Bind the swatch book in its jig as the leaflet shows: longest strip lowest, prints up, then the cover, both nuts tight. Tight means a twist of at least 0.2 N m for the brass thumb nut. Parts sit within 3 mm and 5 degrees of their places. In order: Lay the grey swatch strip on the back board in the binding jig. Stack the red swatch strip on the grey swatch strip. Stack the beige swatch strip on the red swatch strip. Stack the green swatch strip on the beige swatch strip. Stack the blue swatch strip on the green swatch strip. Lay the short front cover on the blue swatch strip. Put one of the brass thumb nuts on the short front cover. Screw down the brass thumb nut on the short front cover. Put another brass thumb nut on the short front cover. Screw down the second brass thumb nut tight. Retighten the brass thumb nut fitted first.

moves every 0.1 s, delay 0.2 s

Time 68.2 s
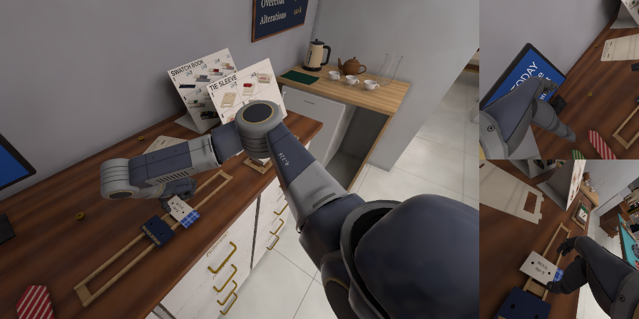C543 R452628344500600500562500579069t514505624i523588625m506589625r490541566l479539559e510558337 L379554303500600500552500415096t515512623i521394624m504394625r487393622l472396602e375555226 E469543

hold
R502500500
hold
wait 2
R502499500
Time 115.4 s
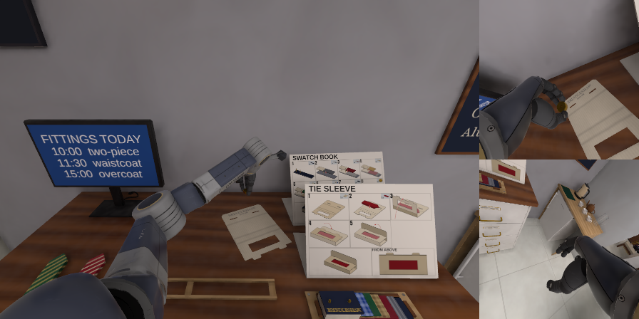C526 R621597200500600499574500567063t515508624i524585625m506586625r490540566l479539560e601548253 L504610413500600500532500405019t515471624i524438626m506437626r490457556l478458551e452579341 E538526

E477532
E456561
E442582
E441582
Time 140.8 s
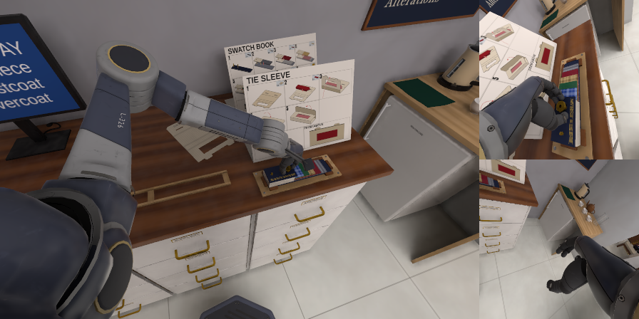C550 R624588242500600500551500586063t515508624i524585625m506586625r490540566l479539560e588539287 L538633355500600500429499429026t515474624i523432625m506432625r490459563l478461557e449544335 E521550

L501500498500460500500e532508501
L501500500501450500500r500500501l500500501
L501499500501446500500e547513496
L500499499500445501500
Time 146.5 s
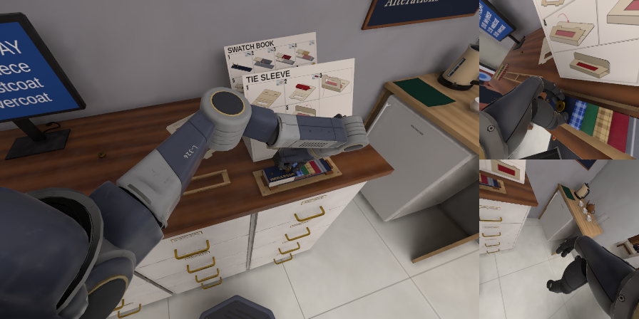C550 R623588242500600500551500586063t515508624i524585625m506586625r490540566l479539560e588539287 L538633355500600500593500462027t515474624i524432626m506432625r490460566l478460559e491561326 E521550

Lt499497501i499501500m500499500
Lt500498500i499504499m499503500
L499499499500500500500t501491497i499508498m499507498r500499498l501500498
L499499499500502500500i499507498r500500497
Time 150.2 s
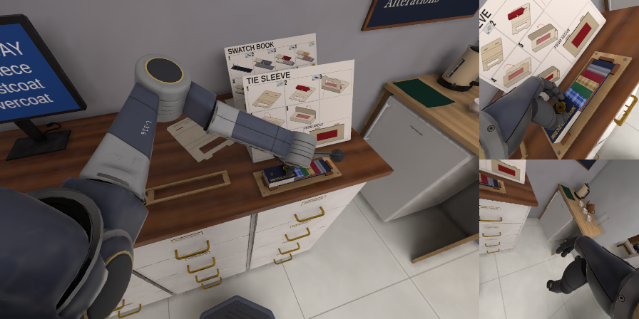C550 R624589242500600500551500586063t515508624i524585625m506586625r490540566l479539560e589539287 L538633355501600499499499400027t515474624i524432625m506432625r490460566l479461560e465550335 E521550

L499499499500445501500
L498500499500446501500e539521481
L498500498500454501500
L498500498500466500500t500496500i500503500m500504500
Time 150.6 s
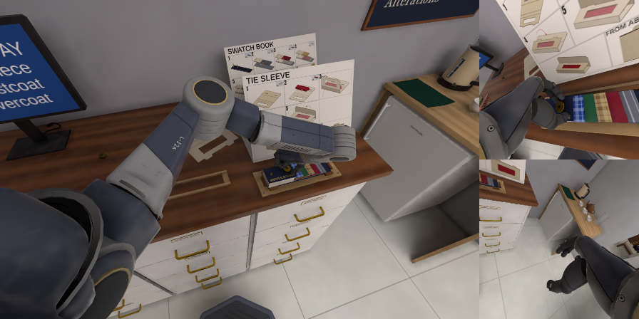C550 R624589242500600500551500586063t515508624i524585625m506586625r490540566l479539560e588539287 L538633355500600500573500432027t515474624i524432625m506431625r490460566l479461560e484558330 E521550

L497500499500482500500t500495500i500504500m501500500
L497500499500494500500
Lt499500500m500501500
Lt500494498i499502499m500505499r500500499l500500499
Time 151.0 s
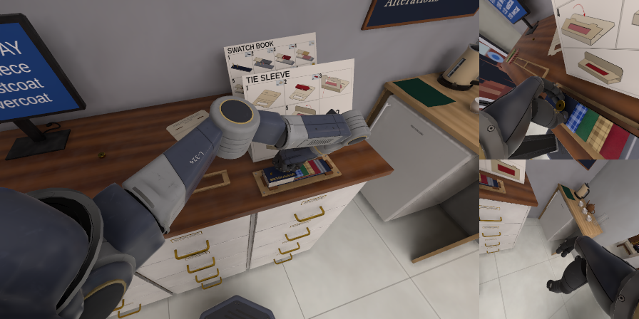C550 R623588242500600500551500586063t515508624i524585625m506586625r490540566l479539560e588539287 L538632355500600500597500478023t516471624i524434625m506433626r490460566l479461560e494563324 E521550

Lt501487496i499505499m499508498r500500497l501500497
L499499499500503500500
L499499499500514500500t501487496i499506498m500507497r500500497l501499497e494492504
L499499500500527499500t501485496i499508498m500508497r500500497l501499497
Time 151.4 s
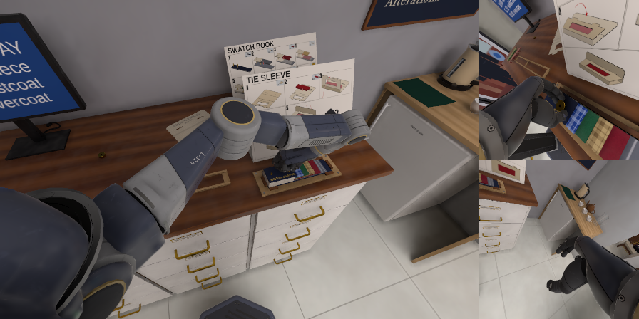C550 R623588242500600500551500586063t515508624i524585625m506586625r490540566l479539560e588539287 L538633355500600500598500479019t515469624i524435625m506434625r490460565l479461559e494563324 E521550

L498499500500540499500
L498499499500550500500t500485495i499508498m500509497r500500497l500500498e467483518
L498499499500554500500t500484495l500500498
L498499499500554500500t500483494i498508497r500499497l500500498e459481514
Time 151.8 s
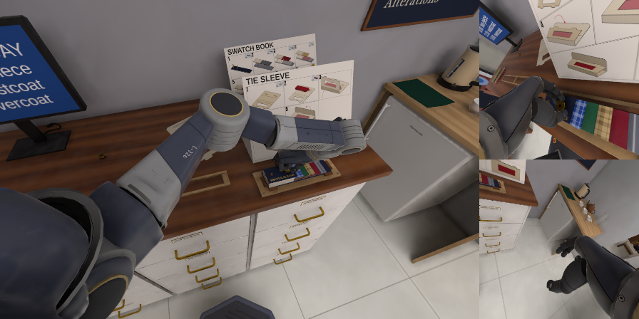C550 R623589242500600500551500586063t515508624i524585625m506586625r490540566l479539560e588539287 L538634355500600500583500444018t516468624i524436625m506435625r490460561l479460555e487560328 E521550

L498499499500554499500l500499498
L498500499500555499500t500484495i499508498r500499498e453485509
L498500499500555500500i499507498m500508497r500499498l500499499e454485505
L498499499500553500500
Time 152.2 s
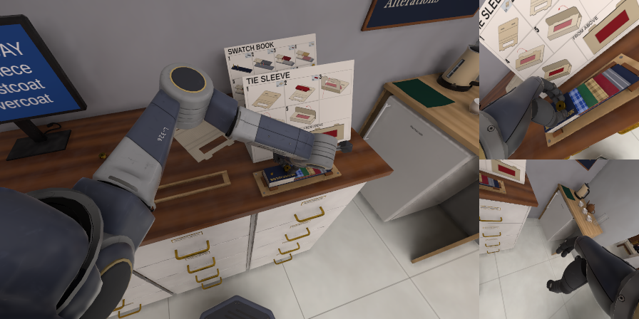C550 R624589242500600500551500586063t515508624i524585625m506586625r490540566l479539560e588539287 L538633355500600500515500401018t516468624i523436625m506435625r490459558l479460552e469552334 E521550

L498499499499545499500t500485495r499499499l500499499e464493500
L499499499499534499500t500489497i499505499m500506498
L500499499500519499500t500496499i500502499m500502499r500500501
Lt500501500i500499500m500499500r501501500l500501501
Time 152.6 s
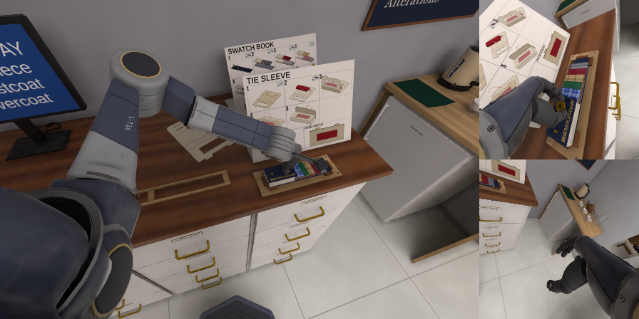C550 R624589242500600500551500586063t515508624i524585625m506586625r490540566l479539560e589539287 L538633354499600500441499419018t515468624i523436625m507435625r490458556l478459551e451547335 E521550

Lt500502500i500498500m500498500
Lt500503500i500497500m500497500
hold
Li500499500
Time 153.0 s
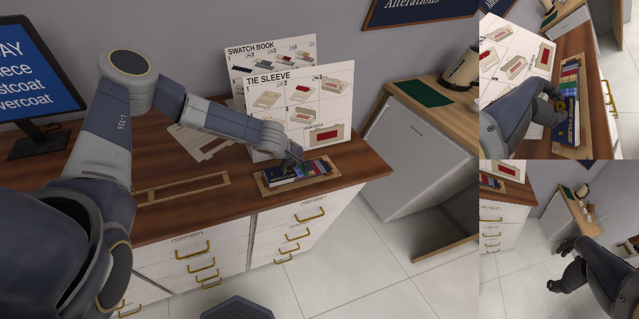C550 R624589242500600500551500586063t515508624i524585625m506586625r490540566l479539560e589539287 L538633354500600500428500430021t515471624i524435625m506433625r491459556l478459551e448546335 E521550

Lt500502500m500501500r500501502l501500502
Lm500501500r500501503
Lr499501507l501501505
Lt500501500i500499500l500501503
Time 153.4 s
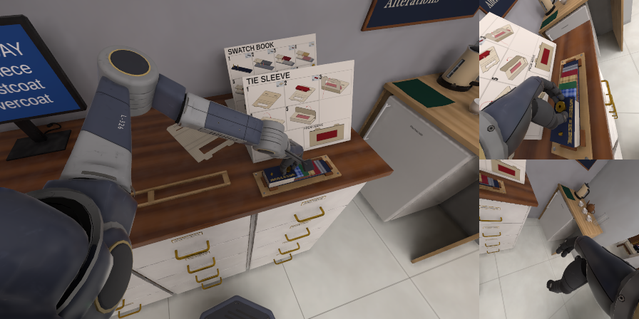C550 R624589242500600500551500586063t515508624i524585625m506586625r490540566l479539560e589539287 L538633354500600500428500430026t515473624i524433625m506432625r491460557l478459553e448546335 E521550

hold
Lr500500502l500500502
L498500499500498500500r500500502
L499500499500486500500e510500500
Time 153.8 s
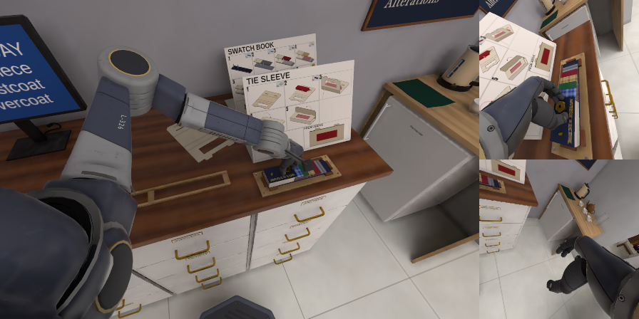C550 R624589242500600500551500586063t515508624i524585625m506586625r490540566l479539560e589539287 L538633354500600500429500430027t515474624i524432625m506432625r490460563l478460556e448546335 E521550

L499499499500473500500r500499502l500500501
L500499499500460500500l500500501e530509501
L501499499500450500500
L501499499501445501500e550513496
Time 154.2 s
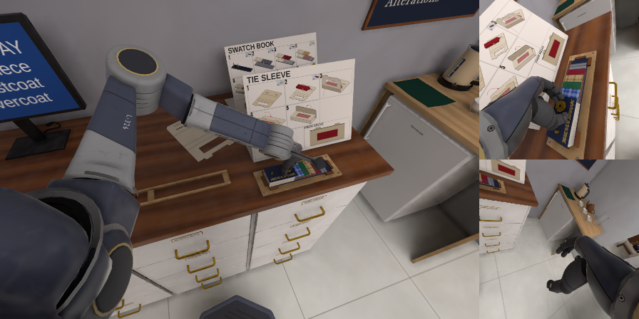C550 R624588242500600500551500586063t515508624i524585625m506586625r490540566l479539560e589539287 L538632355500600499451499413027t515474624i524432625m506432625r490460566l478460558e452546335 E521550

L500500500500444501500l501501501
L500500499500445501500e548517489
L498500499500445501500
L498499499500445501500e544519483
